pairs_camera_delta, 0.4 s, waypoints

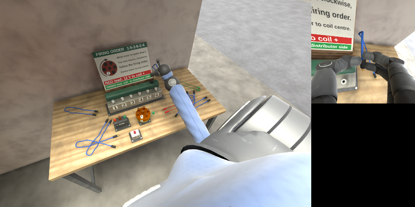R 32 -246 1083, -7 -19 98, 95 -32 1, 4, tips 0 -15 158, 15 6 161, -15 15 160. Base. Head -38 50. Camera 899, 0 -64 -77

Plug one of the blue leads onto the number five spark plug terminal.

position x=-68 y=+62 z=-23 rotation rx=+16.8 ry=-21.5 rz=+3.4 grip=-4 thumb thumb_x=+0 thumb_y=+17 thumb_z=-10 index index_x=+0 index_y=-16 index_z=-11 middle middle_x=+0 middle_y=-15 middle_z=-8 | base forward=+0 left=+0 turn_left=+0.0
